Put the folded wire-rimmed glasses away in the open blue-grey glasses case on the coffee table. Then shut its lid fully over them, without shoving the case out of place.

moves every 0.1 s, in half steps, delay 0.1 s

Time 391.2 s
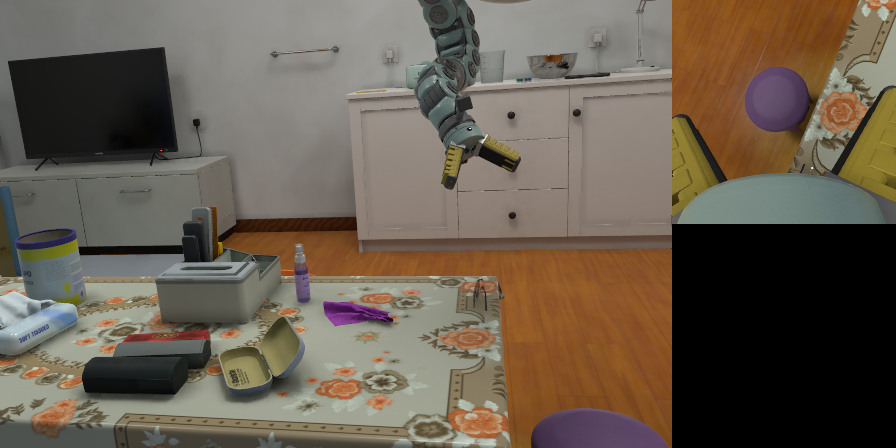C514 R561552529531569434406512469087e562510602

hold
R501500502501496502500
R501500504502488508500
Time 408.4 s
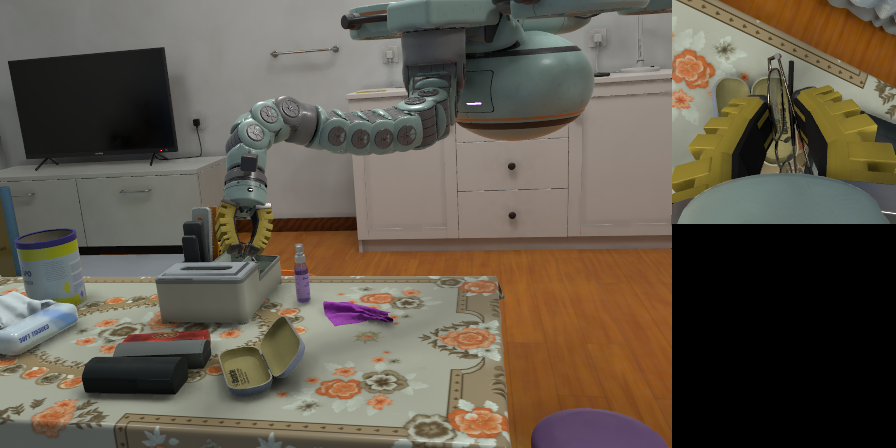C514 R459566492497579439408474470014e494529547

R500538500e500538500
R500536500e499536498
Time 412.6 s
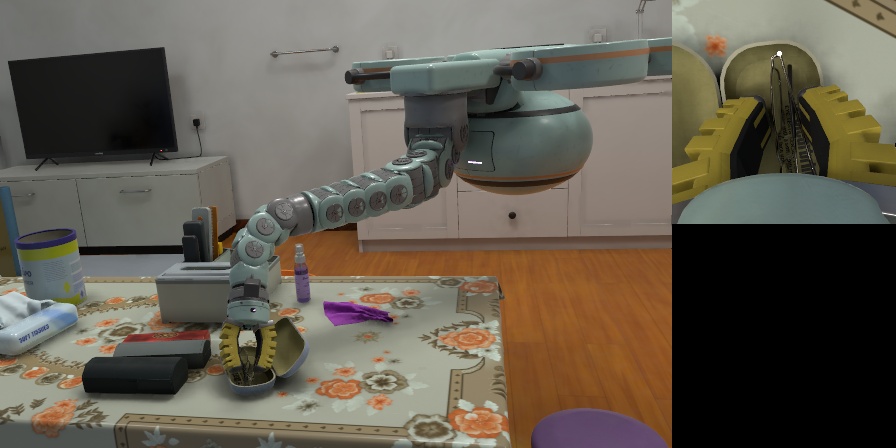C514 R456613488498579439408475470021e489565544

R502482499
R502476499
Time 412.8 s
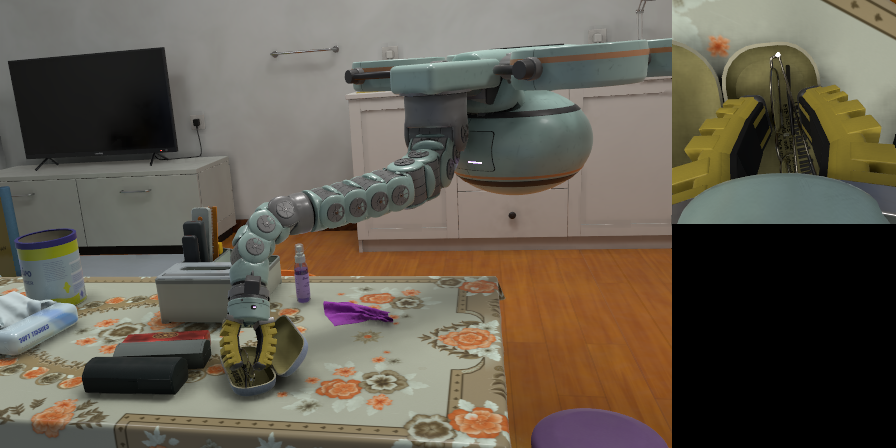C514 R456612488499579439408475470021e490565544

R500462500
R505452503500500500509
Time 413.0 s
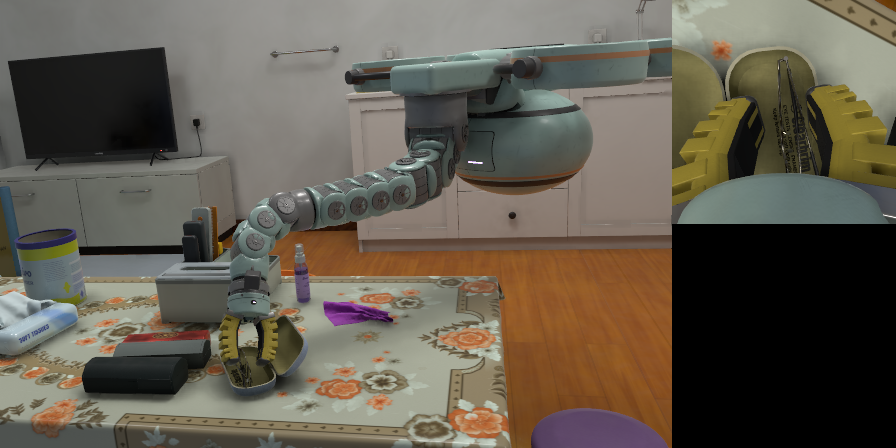C514 R456609488498579439408475470036e490563544

R515454517496496495500
R527462536495490489500e508506537
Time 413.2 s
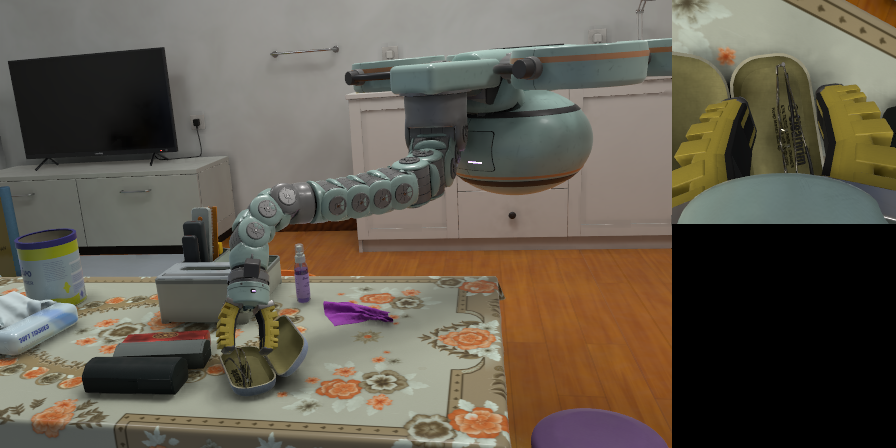C514 R457604489499579439408475470042e491561544

R537464558494484485500
R542462569491482482500e499510563
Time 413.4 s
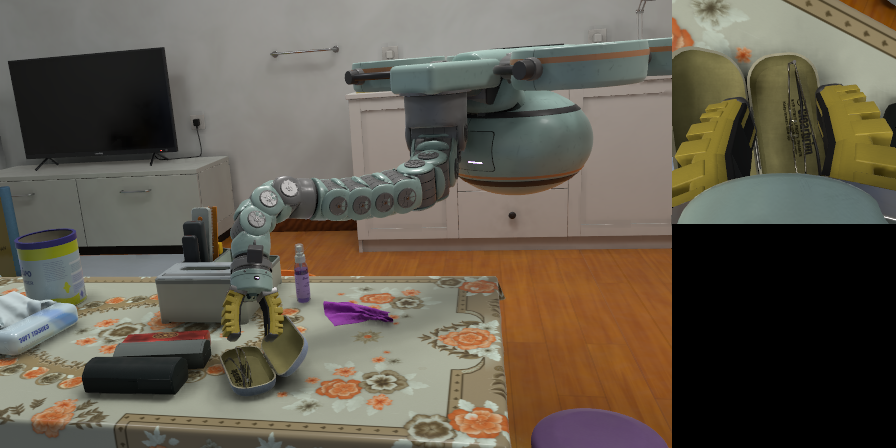C514 R460600493504578437408478467042e492562547

R542466563489484484500e501516570
R542478555489486491500e496532576
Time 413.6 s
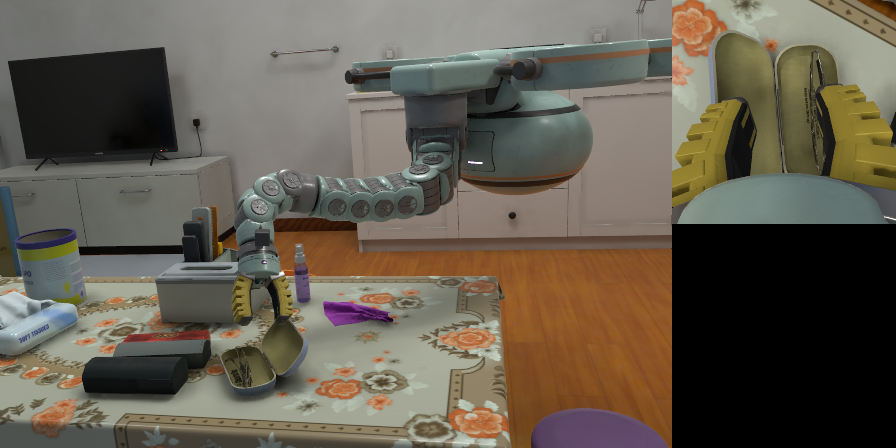C514 R464597500512575435409482462042e492562553

R541490543491488498500e492544583
R540512531494492508500e492554585
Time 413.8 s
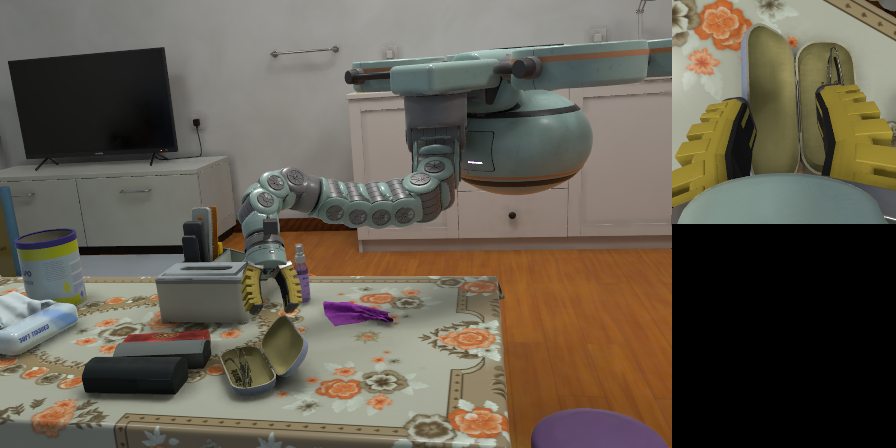C514 R468594505516572433410482459042e493565560

R536530519494496514500e500554577
R534540511491496519500e505550565
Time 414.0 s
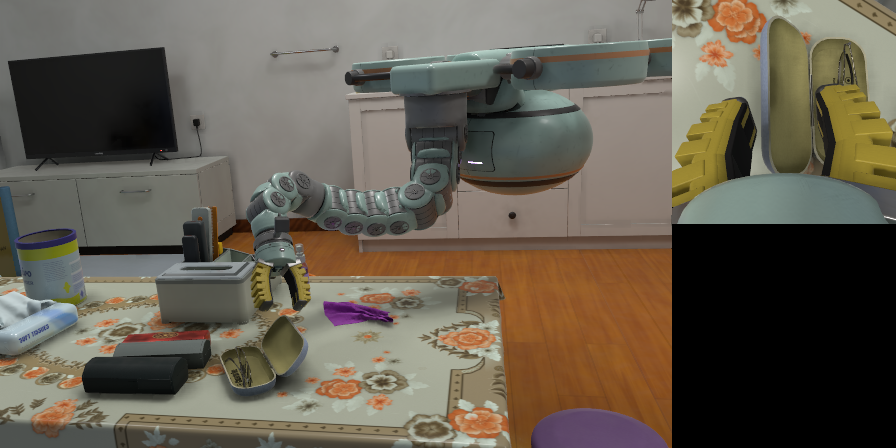C514 R471596508514572432412477458042e491570569

R515546502488498524500e512550553
R495552495486498531488e512556536
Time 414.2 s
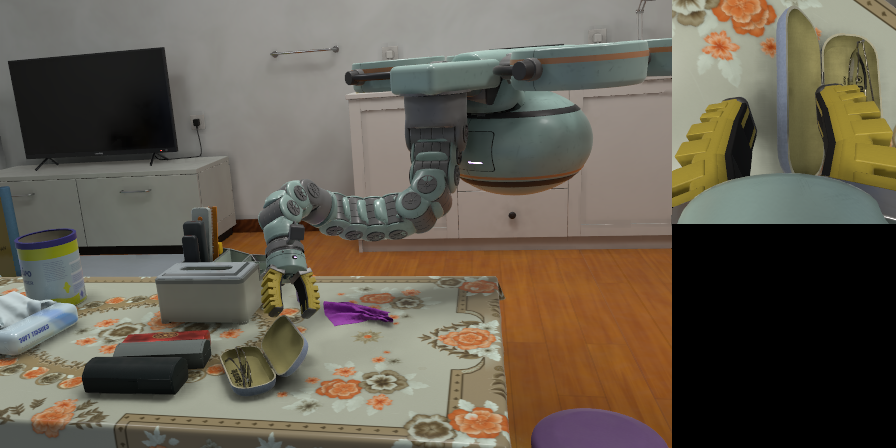C514 R474600509509571430415469458042e492575575

R479554493487500535500e513556523
R473548493487500537478
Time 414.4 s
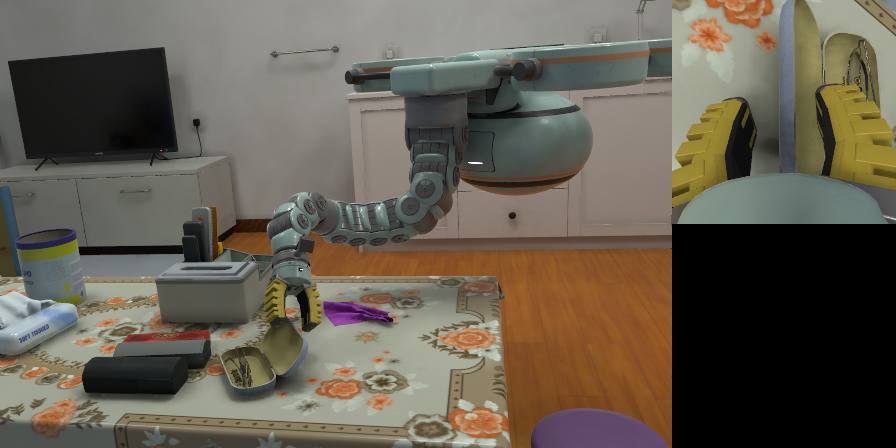C514 R473605508502568427419458459042e493580579

R478540494488500532500
R482528497490500525500
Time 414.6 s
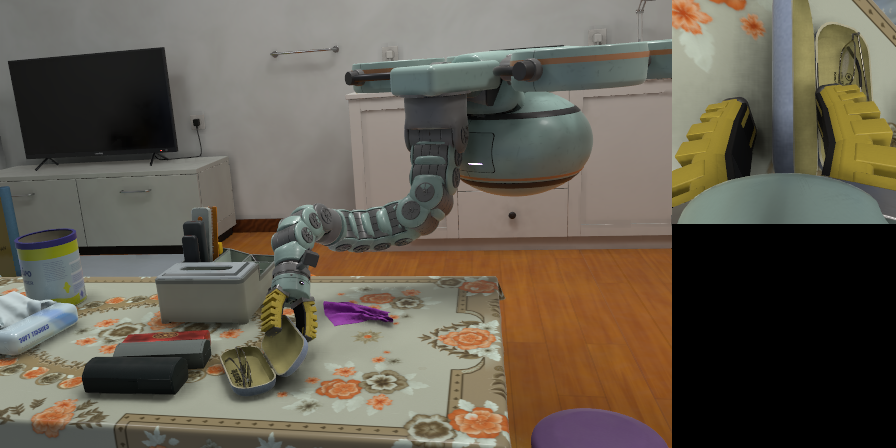C514 R471610507494565424425447461041e495585581

R489516499
R496504499
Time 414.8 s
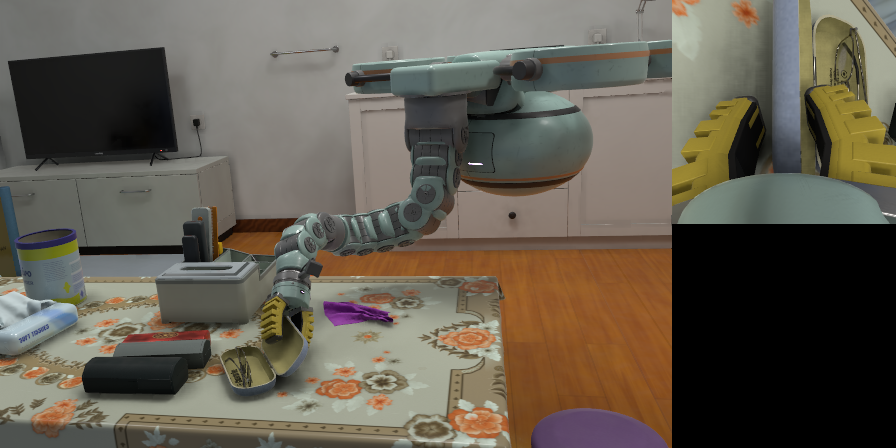C514 R469613507489562422429441463026e496589582

Re503516497
R500500500501500502500
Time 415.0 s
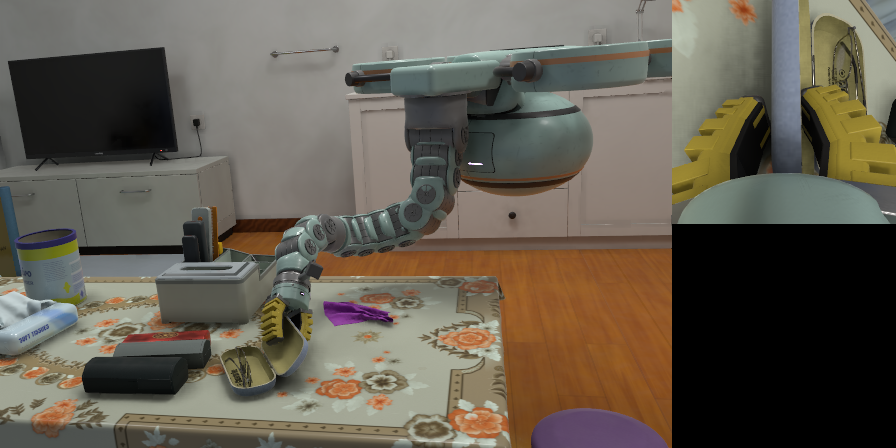C514 R469613507489562422429440463022e497589582

hold
R498502501
